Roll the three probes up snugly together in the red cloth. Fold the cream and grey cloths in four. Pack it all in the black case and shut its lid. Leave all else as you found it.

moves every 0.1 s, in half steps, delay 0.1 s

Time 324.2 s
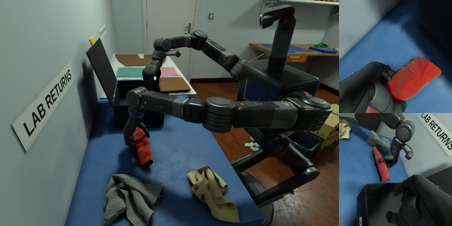C532 R484593464501600500452500412024t515520624i515574625m506544574r490540566l479539560e548544541 L473631404548587509586451516053t516486625i521418625m504419626r488420622l472423609e543571368

L479504497499500506500
L479504497499500506500
L478504498498500511500
L480504498497500517500
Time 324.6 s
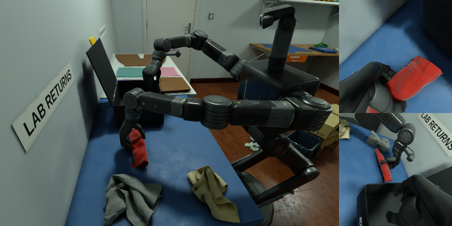C532 R484593464501600500452500412024t515520624i515574625m506544574r490540566l479539560e548544541 L468632403545589508587454517053t516486625i521418625m504419626r488420622l472423609e543573375

L480504498497500521500
L480504495497500521500
L480504498498500520500
L482506499496500519500
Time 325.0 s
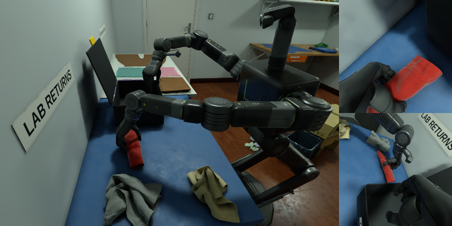C532 R484593463501600500452500412024t515520624i515574625m506544574r490540566l479539560e548544541 L463634403533594506592466517053t516487625i521418625m504419626r488420622l472423609e543573373

L482504499496500519500
L485502498496500519500
L486502496498498520500
L488502497497500521500
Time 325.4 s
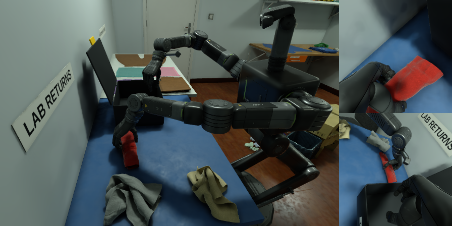C532 R484593464501600500452500412024t515520624i515574625m506544574r490540566l479539560e548544541 L459636403522598503596478518053t516486625i521418625m504419626r488420622l472423609e543574370

L489504496498500520500
L488504497496500519500
L488502497498500515500
L488502497497500512500
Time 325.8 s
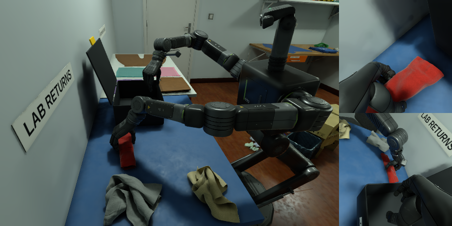C532 R484593463501600500452500412024t515520624i515574625m506544574r490540566l479539560e548544541 L456637402509600501598491519053t516487625i521418625m504419626r488420622l472423609e544574366

L489502496499500509500
L489500496499500509500
L489500496499500509500
L490500494498500508500
